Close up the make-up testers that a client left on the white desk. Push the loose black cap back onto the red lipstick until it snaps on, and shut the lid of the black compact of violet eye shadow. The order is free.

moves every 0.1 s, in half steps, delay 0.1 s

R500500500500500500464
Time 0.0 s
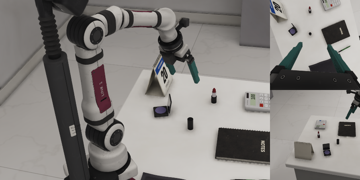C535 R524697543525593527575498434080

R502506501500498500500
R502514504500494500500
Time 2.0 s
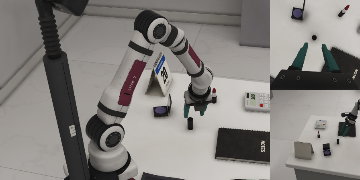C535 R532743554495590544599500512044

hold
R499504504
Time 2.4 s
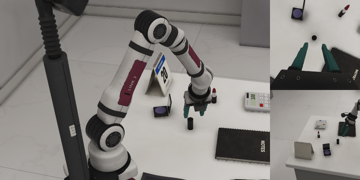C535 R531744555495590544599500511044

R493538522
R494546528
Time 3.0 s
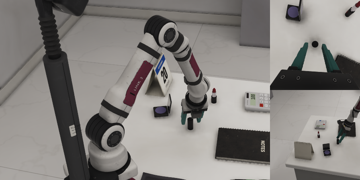C535 R530757562495590544599500512044

R498518509
R501510506
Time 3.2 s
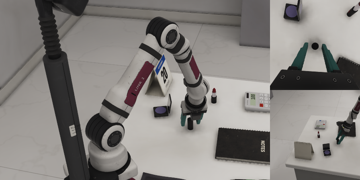C535 R529760563495590544599500512044

hold
hold
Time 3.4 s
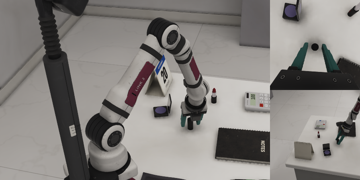C535 R530761564495590544599500512044

R500500500500500500460
R500500500500500500460
R500500500500500500460
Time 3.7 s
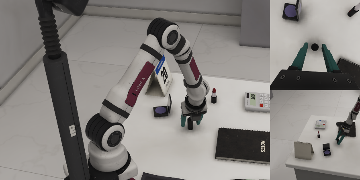C535 R530761564495590544599500512044

R500500500500500500463
hold
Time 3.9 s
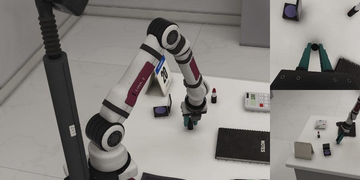C535 R530761564495590544599500512021

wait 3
R500490500
R500474500
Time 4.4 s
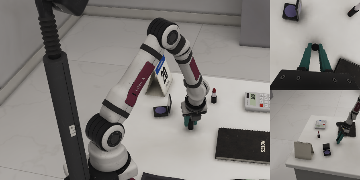C535 R530761564495590544599500512020

R500452500
R502434504
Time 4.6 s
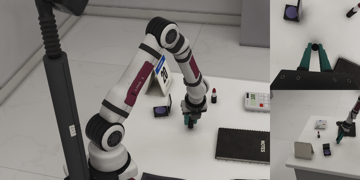C535 R530758564495590544599500511020

R518430523500508500500
R535436544500518500500
